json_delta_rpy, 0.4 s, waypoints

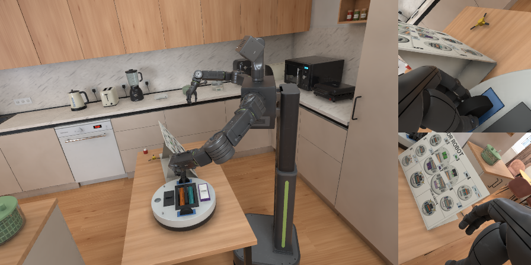R 528 -353 1169, 0 0 -100, 50 86 0, 45, tips 13 10 104, 20 68 105, 6 68 105, -8 34 56, -18 33 50. L 433 280 924, -1 -1 -100, -34 94 -1, 12, tips 12 -26 104, 19 -51 105, 3 -51 104, -8 -36 47, -18 -35 43. Base. Camera 24 1245 1661, 26 -87 -41, -96 -24 -11

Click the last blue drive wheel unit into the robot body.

{"right": {"position": {"x": 1.5, "y": 0.2, "z": -0.3}, "rotation": {"roll": 0.0, "pitch": 0.1, "yaw": 0.0}, "thumb": {"thumb_x": 0.1, "thumb_y": -0.6, "thumb_z": 0.1}, "index": {"index_x": 0.0, "index_y": 0.1, "index_z": 0.0}, "middle": {"middle_x": 0.0, "middle_y": -0.3, "middle_z": 0.0}, "ring": {"ring_x": 0.0, "ring_y": 0.0, "ring_z": 0.1}, "little": {"little_x": -0.4, "little_y": 0.1, "little_z": -0.7}}, "left": {"position": {"x": -1.2, "y": 0.2, "z": -15.9}, "rotation": {"roll": 0.3, "pitch": 0.4, "yaw": 0.1}, "grip": 0.00, "thumb": {"thumb_x": 3.9, "thumb_y": -31.8, "thumb_z": -16.0}, "index": {"index_x": -2.1, "index_y": 15.0, "index_z": -5.8}, "middle": {"middle_x": 1.0, "middle_y": 12.2, "middle_z": -6.2}, "ring": {"ring_x": -0.1, "ring_y": 0.2, "ring_z": -0.4}, "little": {"little_x": 0.3, "little_y": 0.0, "little_z": 0.1}}, "base": {"forward": 0.0, "left": -0.1, "turn_left": 0.0}}
